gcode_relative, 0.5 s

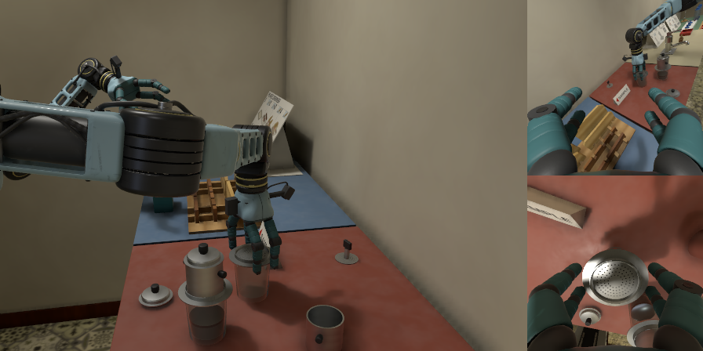R 526 -168 95, 0 0 -100, 0 -100 0, 87, tips 19 -52 131, 19 52 131, -19 52 131, -19 -52 131. L 455 250 334, 45 -84 -30, -88 -35 -32, 88, tips 19 52 131, 19 -52 131, -19 -52 131, -19 52 131. Base. Camera 192 -821 498, 46 83 -32, 88 -48 0

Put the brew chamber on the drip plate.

T1 G91 G1 X0.3 Y-0.7 Z11.7 A0.0 B0.0 C0.0 S93.3
T1 M100 (thumb) 0.0 4.2 0.1
T1 M100 (index) 0.0 -3.8 0.1
T1 M100 (middle) 0.0 -4.7 0.1
T1 M100 (ring) 0.0 3.6 0.1
T2 G91 G1 X0.0 Y0.0 Z0.0 A0.0 B0.0 C0.0 S88.0
